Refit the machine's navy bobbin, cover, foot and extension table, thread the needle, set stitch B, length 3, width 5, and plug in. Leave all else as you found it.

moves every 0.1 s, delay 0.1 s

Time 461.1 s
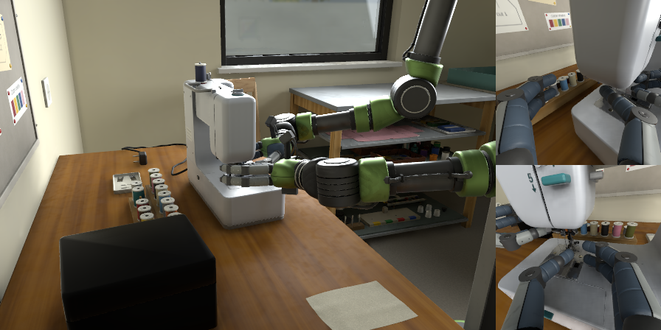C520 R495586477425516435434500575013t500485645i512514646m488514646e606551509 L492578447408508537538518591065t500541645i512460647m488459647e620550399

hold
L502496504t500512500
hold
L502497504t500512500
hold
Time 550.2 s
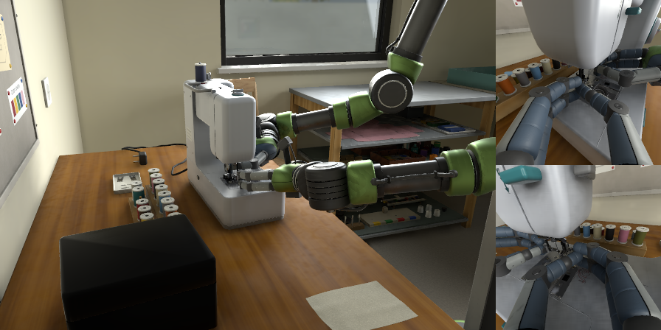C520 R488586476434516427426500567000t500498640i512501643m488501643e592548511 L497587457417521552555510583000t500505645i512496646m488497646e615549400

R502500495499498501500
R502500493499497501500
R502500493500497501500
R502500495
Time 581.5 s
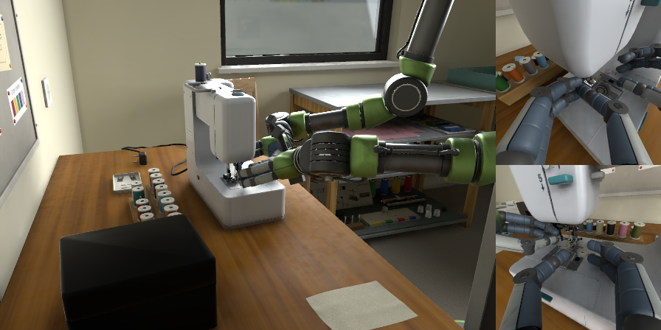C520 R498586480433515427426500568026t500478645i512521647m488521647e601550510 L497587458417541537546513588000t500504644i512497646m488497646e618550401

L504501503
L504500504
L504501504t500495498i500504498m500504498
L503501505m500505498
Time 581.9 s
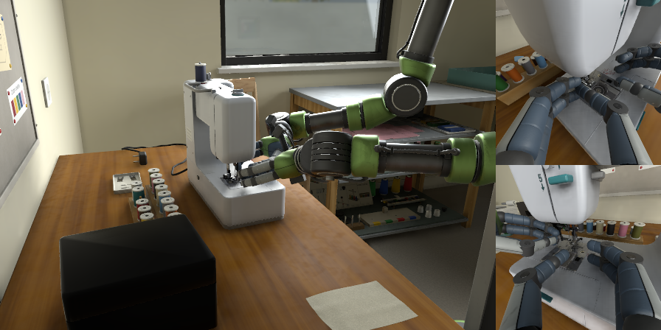C520 R498586480433515427426500568026t500478645i512521647m488521647e601550510 L497587458416541537545513588000t500504644i512495647m488497646e619550401

L503500505t500494498i500507497
L502501505t500494497m500506497
L502501505i500509496
hold
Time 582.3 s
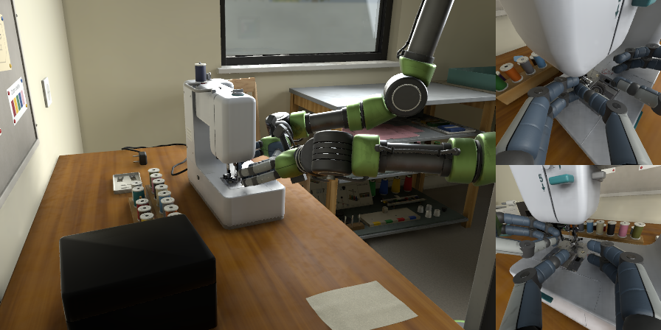C520 R498586479433515427426500568026t500478645i512521647m488521647e601550510 L498587459416540537545513588000t500502644i512492648m488497646e619550401

hold
L501500503
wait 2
L501500502500502500500
L501500500
L501500498
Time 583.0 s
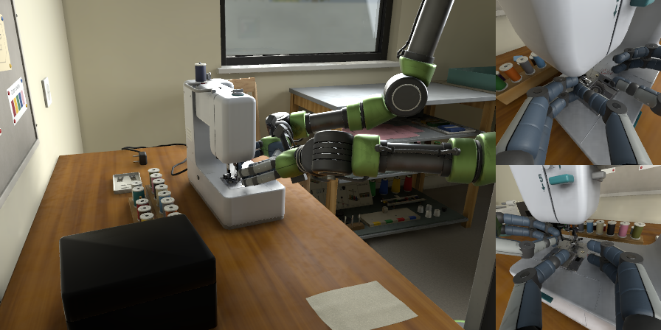C520 R498586480433515427426500568026t500478645i512521647m488521647e601550510 L498587459416540537545513588000t500502644i512491648m488497646e619550401

L501499497
L503498496500501499500
L504498496
L505498497
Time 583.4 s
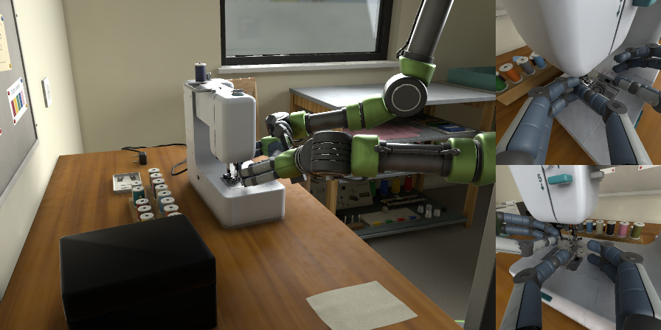C520 R498586480433515427426500568026t500478645i512521647m488521647e601550511 L498587459417541538546513588000t500502644i512493647m488497646e619550401

hold
Lt500497499i500505498m500504498
Lt500499500i500503499m500503499
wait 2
L501497498507500507500
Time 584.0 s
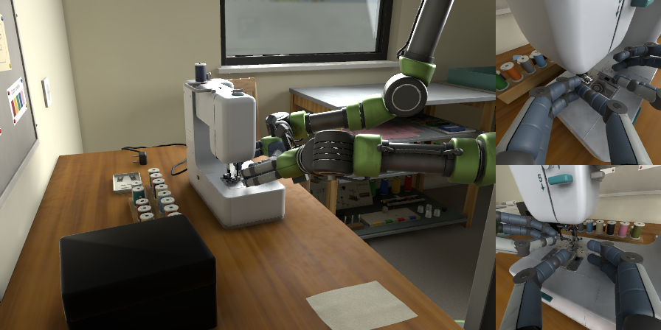C520 R498586480433515427426500568026t500478645i512521647m488521647e601550510 L499586458417541538547512588000t500503644i512495647m488496646e620550401

L502494496514501513500t500499500i500502499m500501499
L502494494516501516500
L500494494514501514500t500499500
L499496495512501512500
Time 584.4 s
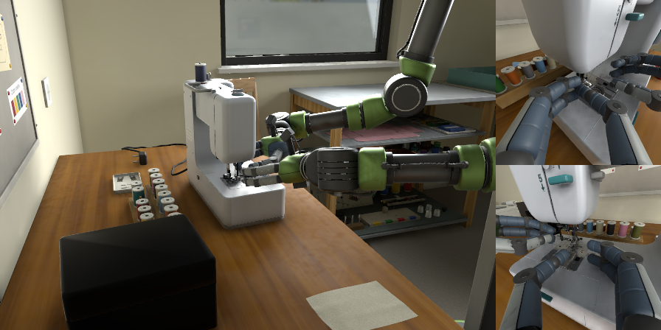C520 R498586480433515427426500568026t500478645i512521647m488521647e601550510 L499585457414526544547507588000t500503645i512495647m488496646e621550400

L498497496511502510500
L496497496508501508500
L494498496506500506500
L493499496504500504500
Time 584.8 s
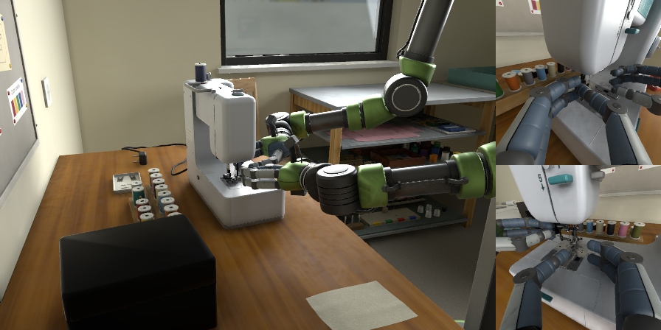C520 R498586480433515427426500568026t500478645i512521647m488521647e601550510 L498584456413513547547502588000t500503645i512495647m488496646e620550400

L493500496503500503500
L491499496
L491499497
L492499498501500500500
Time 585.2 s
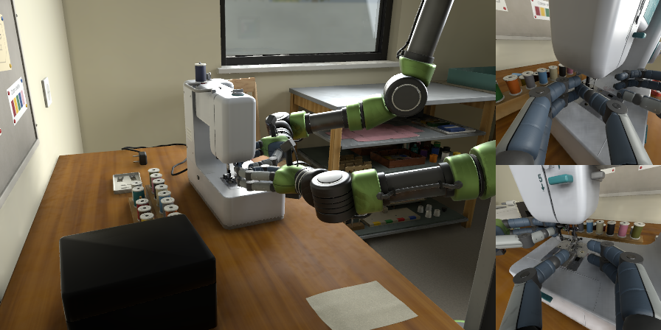C520 R498586480433515427426500568026t500478645i512521647m488521647e601550510 L495583455412508547547501588000t500503645i512495647m488496646e616550400

L494499499i500503499m500503499
Lt500499499
Lt500498499
Li500504498m500503499
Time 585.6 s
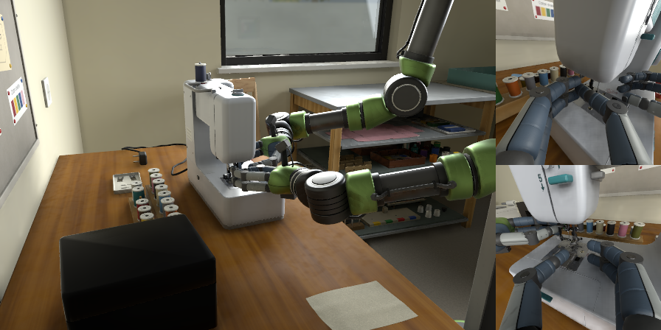C520 R498586480433515427426500568026t500478645i512521647m488521647e601550510 L493583455412508547547500588000t500503645i512495647m488496646e614549400

Lt500497499i500505498m500504499
Lt500500501i500502499m500501500
Lt500501500
hold
hold
Lt500499500
Li500502499m500502499
hold
Lm500501499
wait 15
Lt500500499
hold
hold
Lt500498500i500503499
hold
L503500501
L504500502t500499500i500502499
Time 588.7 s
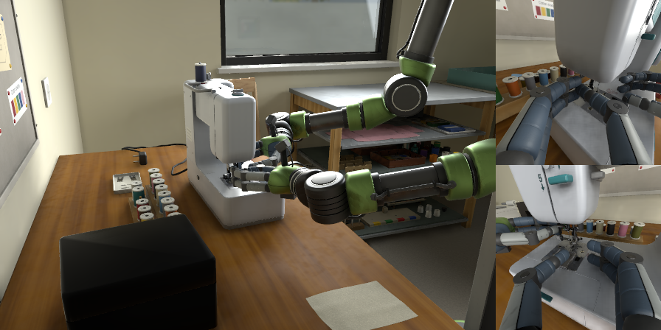C520 R498586480433515427426500568026t500478645i512521647m488521647e601550510 L493583455412508547547500588000t500504645i512496647m488496646e614549400

L505500503t500501500m500501500
L505499503
L505499503
L505499503t500499499
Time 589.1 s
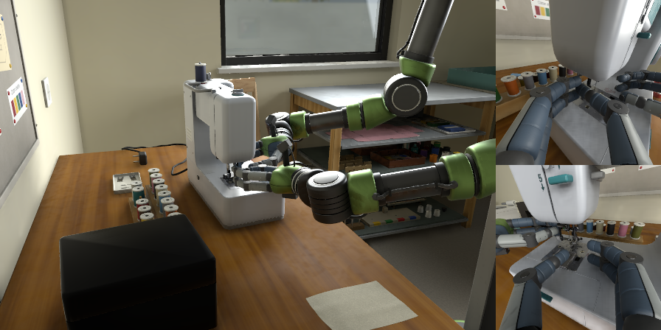C520 R498586480433515427426500568026t500478645i512521647m488521647e601550510 L494584456412508547547500588000t500505645i512496647m488496647e615549400

L505499503
L505499503t500497499i500503499m500503499
L504499503m500504499
L504499503m500503499
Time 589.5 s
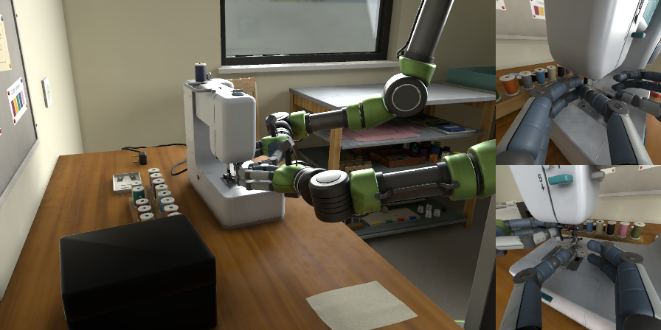C520 R498586480433515427426500568026t500478645i512521647m488521647e601550510 L495584457412508547547500588000t500504644i512496647m488496647e616549400

Lm500502499
Lt500499500i500502499m500501499
hold
hold
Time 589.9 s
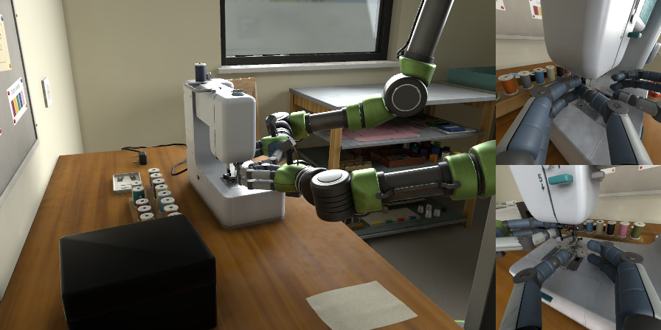C520 R498586480433515427426500568026t500478645i512521647m488521647e601550510 L496584457412508547547500588000t500503645i512495647m488496647e616549400

L501500500
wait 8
R494499498500499500500t500502499i500498499m500498499
R488499496500498500500t500507498i500494498m500493498
R482499494500497499500t500504500i500495500m500496500
R480500493500496499500t500503501m500496501
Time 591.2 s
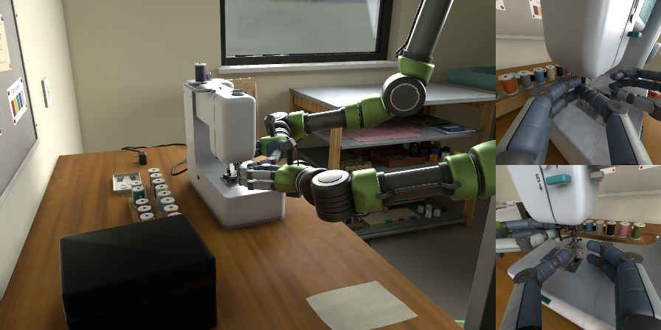C520 R496586479434515427426500567022t500480645i512519646m488519646e599549511 L496584457412508547547500588000t500503645i512495647m488496647e616549400

R479499493t500502501i500497501m500497501
R480499493500497500500t500501500i500499500m500499500
R486499495500498500500t500508497i500493498m500493497
Rt500502500i500498500m500499500
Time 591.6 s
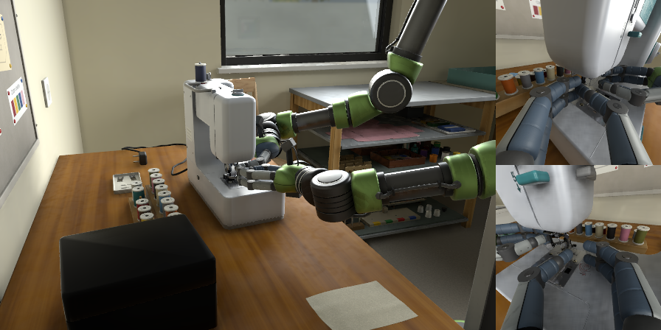C520 R490586477437516424423500564014t500483645i512515647m488515647e591547512 L496584457412508547547500588000t500503645i512495647m488496647e616549400

Rt500504499i500496499m500496499
Rt500509496i500492497m500492497
Rt500499501i500501501m500501501
hold
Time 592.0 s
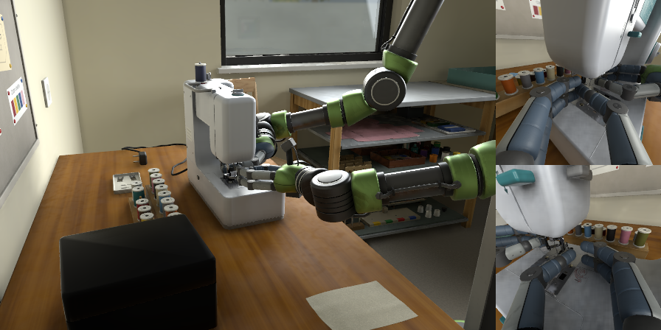C520 R488586477437516424423500563003t500490643i512510645m488509645e588546513 L496584457412508547547500588000t500503645i512495647m488496647e616550400

Rt500494503
hold
hold
Rm500501500 L502499500499500500500
L504499500
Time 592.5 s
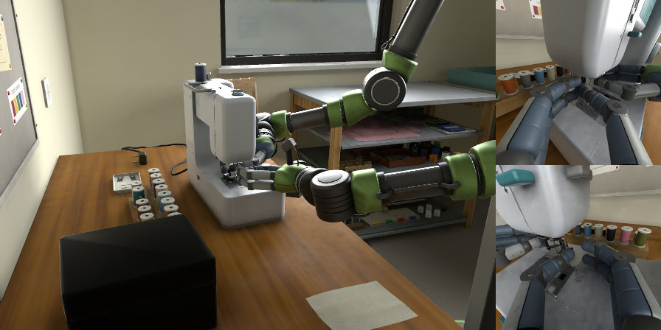C520 R488586477437516424423500563009t500486645i512513647m488512647e588546513 L496584457412508547547500588000t500503645i512495647m488496647e616549400

L507500502498498499500
L510501504497496499500
L511502506495491498500t500497499i500503499m500505499
L510504508494487497500
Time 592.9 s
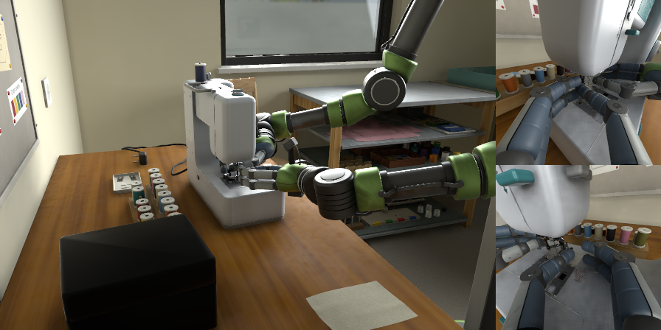C520 R488586477437516424423500563010t500486645i512513647m488513647e588546513 L497584458412510546546501589000t500504645i512496647m488495647e619550400

L508505509493484498500t500497499i500504498m500507498
L505505510493483498500t500496498i500505497m500507497
L504504508495487499500t500495498i500506497
Lt500495497m500510495
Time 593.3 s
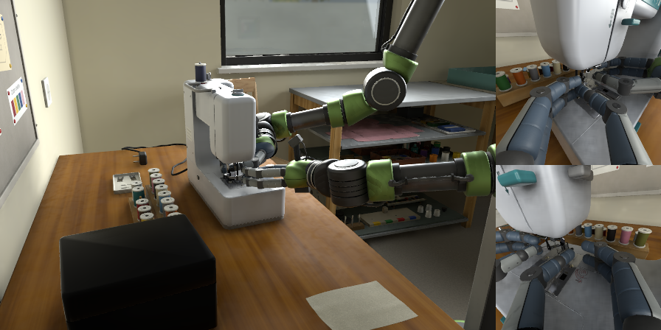C520 R488586476437516424423500563010t500486645i512513647m488513647e588546513 L499585459406515531532507595000t500503645i512496647m488493648e625551400

Lt500494497i500507497m500512495
hold
hold
hold
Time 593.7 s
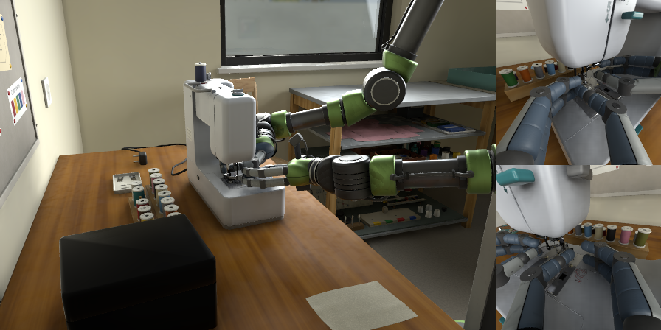C520 R488586477437516424423500563010t500486645i512513647m488513647e588546513 L499586460404516524525509596000t500501644i512496647m488491649e626551400

hold
hold
Lt500498499i500504498m500510495
Lt500500501i500503499m500508496
Lt500501500i500502499m500509496
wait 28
Lt500500499
Li500501499
hold
hold
L502500500
L502500499
L502500498t500499501i500502500
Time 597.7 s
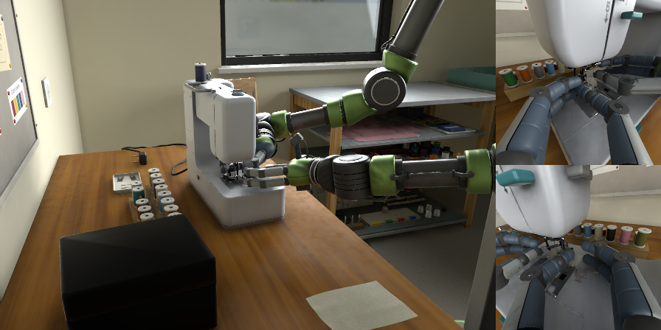C520 R488586477437516424423500563010t500486645i512513647m488513647e588546513 L500586460404516524525509596000t500503643i512495646m488491649e626551400

L502500498
Lt500499500m500508497
hold
Lt500500499m500503498
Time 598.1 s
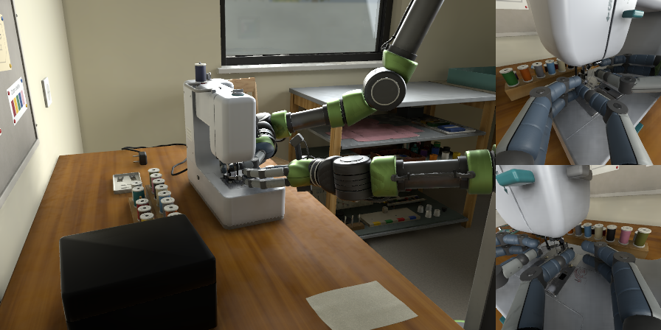C520 R488586477437516424423500563010t500486645i512513647m488513647e588546513 L500586460404516524526509596000t500504644i512496647m488495647e626551400

L500499499i500502499
Lt500499500m500503499
Lt500497500i500502499m500503499
Li500503499
Lt500498500i500502499
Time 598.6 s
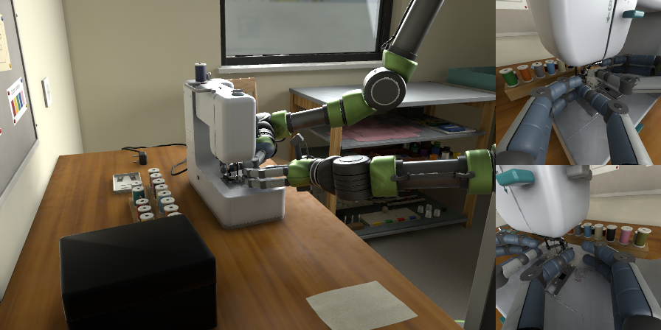C520 R488586477437516424423500563010t500486645i512513647m488513647e588546513 L500586460404516524526509596000t500504645i512496647m488496647e626551400

Lt500499500i500501499m500502499
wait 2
R504499500t500499500i500501500m500501500 L500499499499506499500
R507499501t500498500i500502500m500502500 L499499499497511497500
R509499502500501500500 L497500498496516496500
R510500502t500498500i500502500 L497500498495518495500
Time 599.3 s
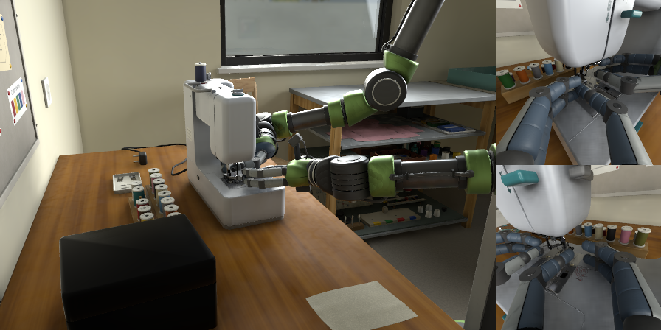C520 R489586477437516424423500564012t500485645i512514647m488514647e588547513 L499586460406518530532510594000t500504645i512495646m488495647e625551400

R510499502500502500500m500501500 L495501496495520495500i500503499
R510499503t500498500i500502500m500501500 L493500495495520496500t500498499m500503499
R510500503500502500500t500499500m500501500 L493501494499515498500t500497499m500503499
R510500503t500499500m500502500 L494500494503509501500i500503499
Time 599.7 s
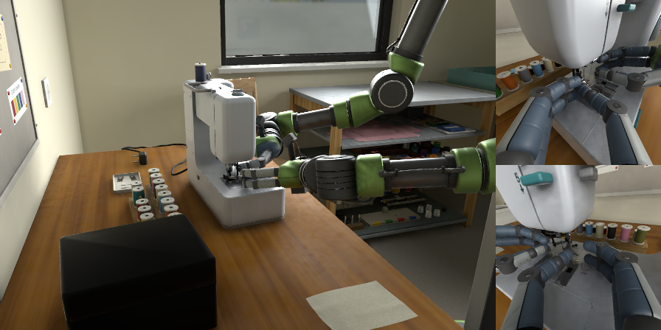C520 R492586478436516425424500565016t500483645i512516647m488516647e592548512 L498587459415524547551513585000t500504645i512496647m488496646e620550400

R510499503500502500500i500501500 L496499495505503502500t500496498i500504498m500505498
R511499502t500498500i500501500m500502500 L496499497
R510499502500502500500t500499500i500501500 L498499498
R510499502t500499500
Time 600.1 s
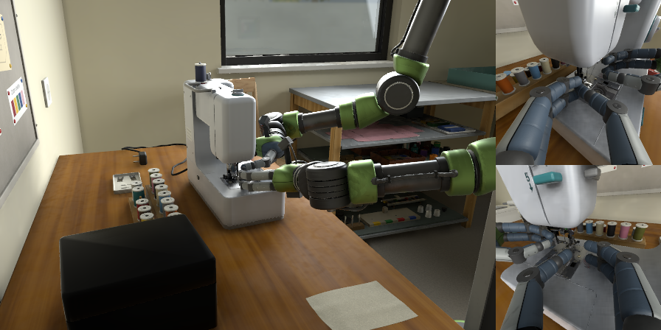C520 R494586479435516426425501566018t500482645i512517647m488517647e596549511 L497587458417521552555510583000t500503644i512496646m488496647e616549400

L499499499
hold
hold
hold
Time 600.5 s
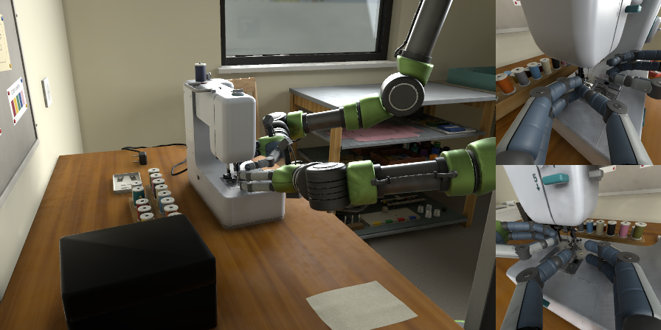C520 R496586479434516427426501567020t500481645i512517647m488518647e599549511 L497587457417521552555510583000t500504644i512496646m488497646e615549400

hold
hold
hold
R501499500
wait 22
L500498498
L500497497
L502497496499498500500
L504497496499496500500
L506498498500493501500
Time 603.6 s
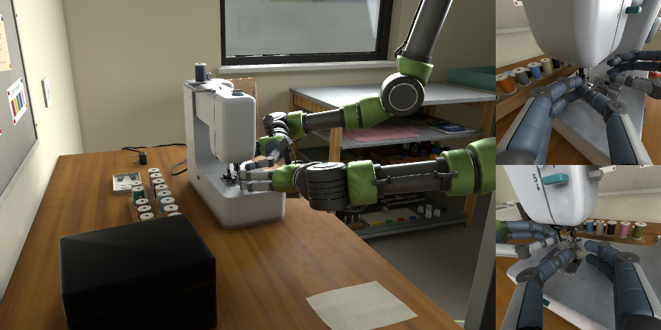C520 R496586479434516427426501567020t500481645i512517647m488518647e599549511 L497587457417521552555510583000t500504645i512496646m488497646e615549400

L507499500501492501500
L508500502501491502500t500497499i500503499m500502499
L508500503501491502500t500499500i500502500m500501500
L507500502500493501500
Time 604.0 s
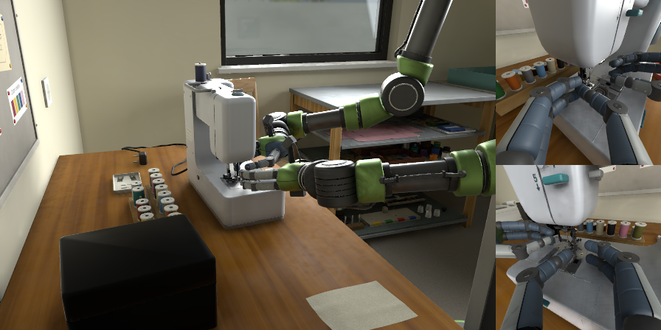C520 R496586479434516427426501567020t500481645i512517647m488518647e599549511 L498586457413520546548510587000t500504644i512496646m488497646e620550400

Li500501499
Lt500499500i500501499m500501499
Lt500499500
hold
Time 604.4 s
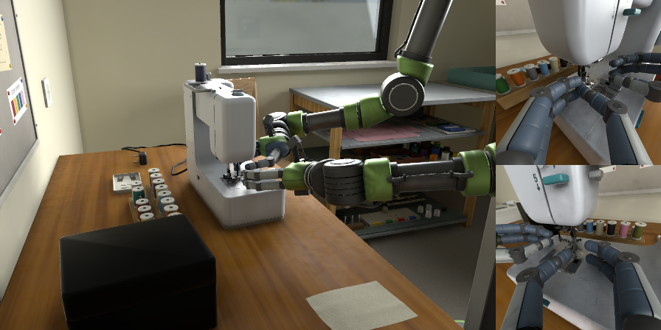C520 R496586479434516427426501567020t500481645i512517647m488518647e599549511 L499586457411519540543511590000t500504645i512496647m488496647e623551400

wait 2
R496499498t500502499i500498499m500498499
R490499497500499501500t500507498i500494498m500494498
R485499496t500502499i500498499m500498499
R482499495500498501500t500507497i500494498m500494498
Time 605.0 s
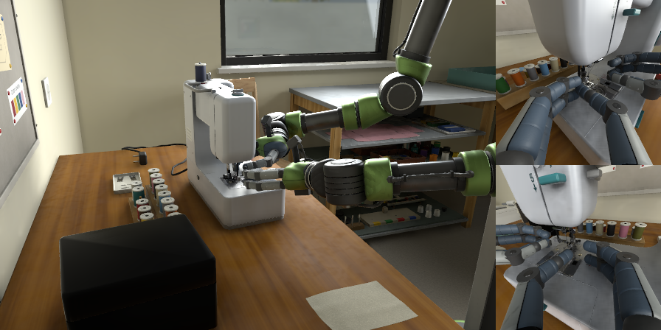C520 R495586479434516426425500567013t500485644i512514646m488515646e598549511 L500586457410519540543511590000t500504645i512496647m488496647e623551400

R482499495t500500501i500499501m500499501
R483499496501498501500t500501502i500498501m500498501
R488499497t500498502i500502501m500502501 L501499500
Rt500508497i500493498m500493498
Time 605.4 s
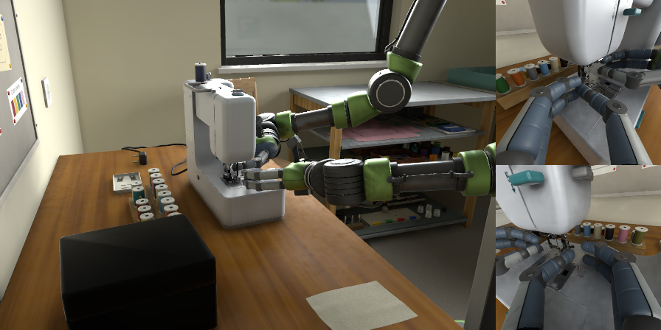C520 R489586478435515425424500565009t500486645i512512646m488513646e591547512 L499586457411519540543511590000t500504645i512496647m488496647e623551400

Rt500501500i500501500m500501500
Rt500507497i500495498m500495498
Rt500511495i500491496m500491496
Rt500499500i500500501m500500501
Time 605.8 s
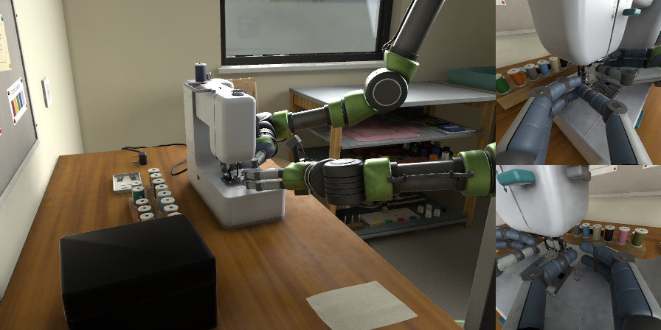C520 R488586477436515425424499565001t500492643i512509645m488510645e589547513 L499586457411519540543511590000t500504645i512496647m488496647e623551400

Rt500493504i500505503m500504503
Ri500506503
Rm500503501
hold
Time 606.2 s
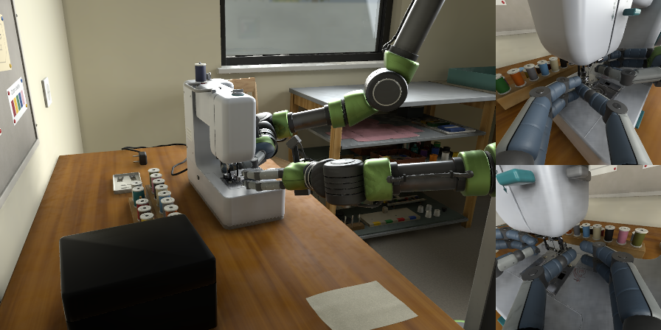C520 R488586477436516425424499565006t500488645i512511647m488511647e589547512 L499586457411519540543511590000t500504645i512496647m488496647e623551400

hold
R508499501
R514499503500501500500
R520499505500502500500
R522499505
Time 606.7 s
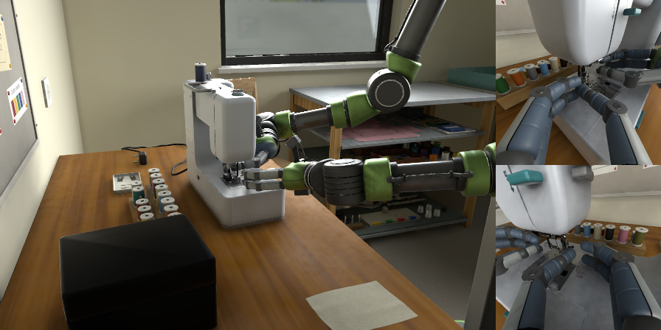C520 R490586478436516425424499565007t500487646i512512647m488512647e591547512 L499587457411519540543511590000t500504645i512496647m488496647e623551400

R523500506500502500500
R522500505500502500500
R516499504
hold
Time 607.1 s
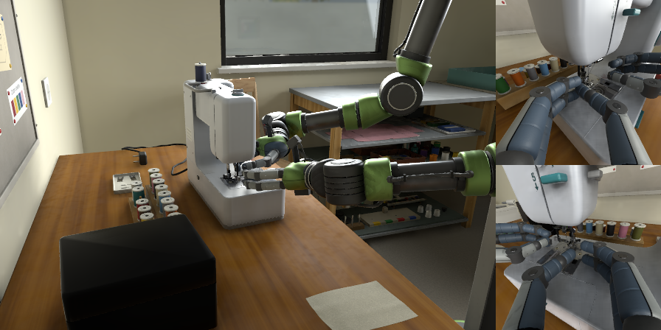C520 R496586480434516427426499567007t500487646i512512647m488512647e598549511 L499586457411519540543511590000t500504645i512496647m488496647e623551400

hold
hold
hold
L499495500501502496500
L498492499501503493500
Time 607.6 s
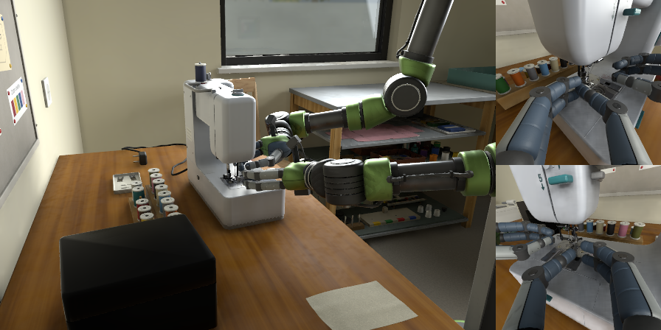C520 R498586480434516427426499567007t500487646i512512647m488512647e601550511 L499586457411519540543511590000t500504645i512496647m488496647e623551400

L498491499504503496500
L498494498506503501500
L499496498509503505500
L499496497509503508500
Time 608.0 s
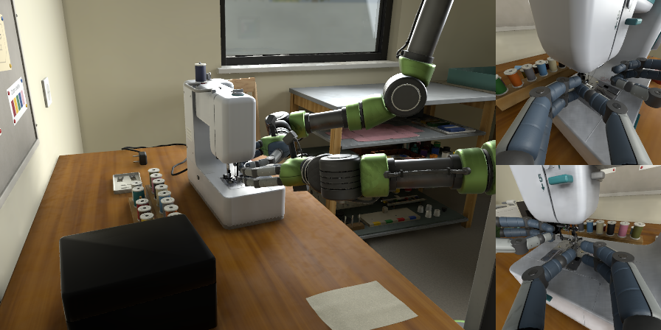C520 R498586480434516427426499567007t500487646i512512647m488512647e601550511 L499585457413523543545507589000t500504645i512496647m488496647e622550400

L497497496508502507500
L494498495506500506500
L493499495504500504500
L492500496503500503500
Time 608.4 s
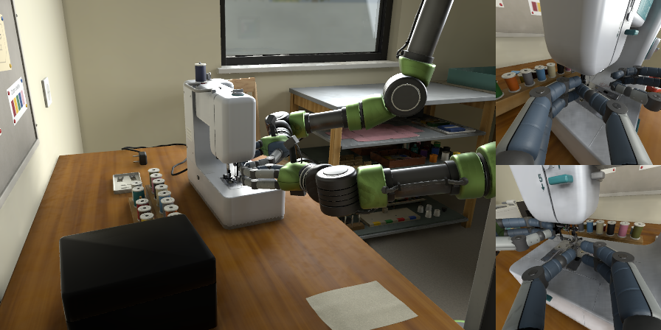C520 R498586480434516427426499567007t500487646i512512647m488512647e601550511 L497583456413512547548502588000t500504645i512496647m488496647e619550400

L491499496
L491499497i500502499m500502499
L492499498501500500500t500499499
L494499499t500498499i500503499m500503499
